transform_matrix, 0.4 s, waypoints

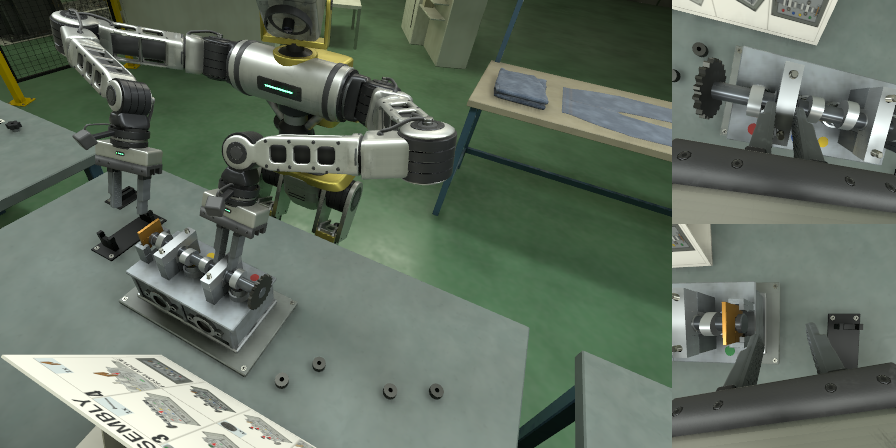R 457 -139 184, 41 8 -91, 20 -98 0, 49. L 466 110 167, 41 -1 -91, -1 -100 0, 20. Base. Camera 788 447 681, -68 -27 -68, -44 89 9
right matrix: 0.887 0.203 0.415 0.457 0.185 -0.979 0.085 -0.139 0.424 0.001 -0.906 0.184; gripper: 0.049
left matrix: 0.913 -0.010 0.407 0.466 -0.008 -1.000 -0.007 0.110 0.407 0.003 -0.913 0.167; gripper: 0.020
base: 0.000 0.000 0.000

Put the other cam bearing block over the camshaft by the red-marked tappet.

left matrix: 0.913 -0.010 0.408 0.466 -0.008 -1.000 -0.006 0.109 0.408 0.002 -0.913 0.167; gripper: 0.035
